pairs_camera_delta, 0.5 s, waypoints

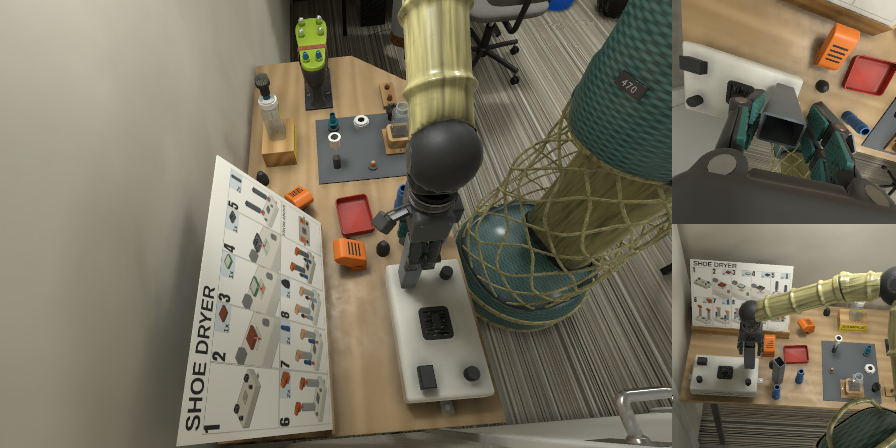R 141 39 598, 6 52 85, -8 -85 52, 56. Base. Camera 754, -7 -50 -86

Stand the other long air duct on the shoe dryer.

position x=-2 y=-14 z=-22 rotation rx=-0.1 ry=+0.0 rz=+0.0 grip=+1 | base forward=+0 left=+0 turn_left=+0.0
